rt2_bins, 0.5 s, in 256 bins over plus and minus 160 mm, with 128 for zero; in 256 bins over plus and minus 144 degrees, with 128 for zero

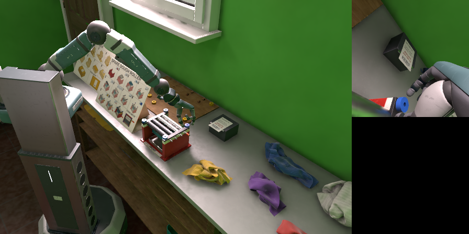R 87 -655 1010, -33 -19 -92, 50 -87 0, 22, tips 15 21 124, 15 73 126, 7 43 74. Base. Camera -1051 -747 1890, 80 11 -59, 15 -99 2

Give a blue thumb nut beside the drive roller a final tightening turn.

0 128 128 126 128 128 128 214 129 131 128 128 124 128 128 128 128 128 128 128
